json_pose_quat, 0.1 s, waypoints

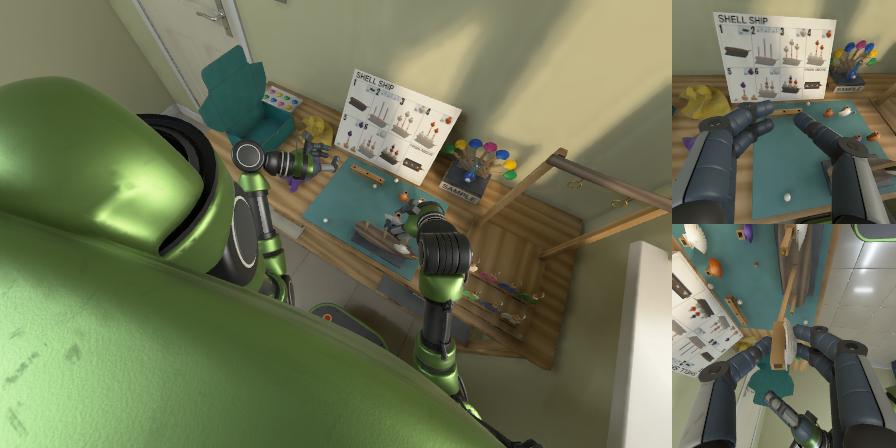R 426 65 1022, 21 50 -84, -97 1 -23, 18, tips 0 -19 145, 12 17 146, -12 16 147. L 482 316 1064, 88 -15 -46, -17 -99 0, 21, tips 0 20 145, 12 -19 147, -12 -18 147. Base. Camera 84 35 1605, 37 24 -90, 55 -84 0
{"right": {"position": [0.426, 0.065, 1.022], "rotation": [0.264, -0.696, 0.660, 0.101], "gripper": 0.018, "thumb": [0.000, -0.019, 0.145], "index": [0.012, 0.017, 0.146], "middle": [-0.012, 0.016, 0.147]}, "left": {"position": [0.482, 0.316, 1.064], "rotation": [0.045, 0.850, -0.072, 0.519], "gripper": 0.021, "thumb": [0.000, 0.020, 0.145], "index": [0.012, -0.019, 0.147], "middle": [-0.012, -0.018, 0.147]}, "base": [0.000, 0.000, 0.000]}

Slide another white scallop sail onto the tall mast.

{"right": {"position": [0.425, 0.065, 1.015], "rotation": [0.233, -0.699, 0.669, 0.102], "gripper": 0.004, "thumb": [0.000, -0.007, 0.140], "index": [0.012, 0.008, 0.144], "middle": [-0.012, 0.006, 0.143]}, "left": {"position": [0.482, 0.316, 1.065], "rotation": [0.041, 0.849, -0.072, 0.522], "thumb": [0.000, 0.020, 0.146]}}
